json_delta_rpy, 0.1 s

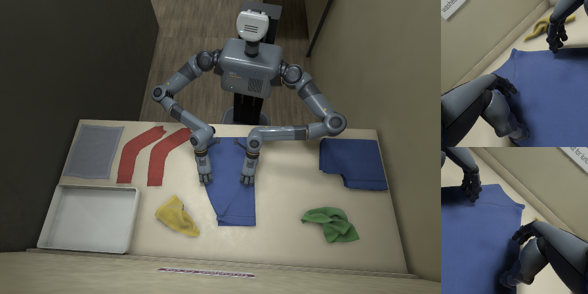R 575 -84 38, 1 2 -100, 93 35 1, 76, tips 17 0 123, 28 93 125, 6 94 124, -17 94 121. L 533 103 36, 0 0 -100, -100 -7 0, 75, tips 17 -1 124, 28 -92 125, 6 -93 124, -17 -93 121. Base. Camera 879 110 1196, -36 -14 -92, -27 96 -4

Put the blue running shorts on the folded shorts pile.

{"right": {"position": {"x": 0.1, "y": -0.1, "z": -4.2}, "grip": 0.79}, "left": {"position": {"x": 0.0, "y": 0.1, "z": -4.1}}}
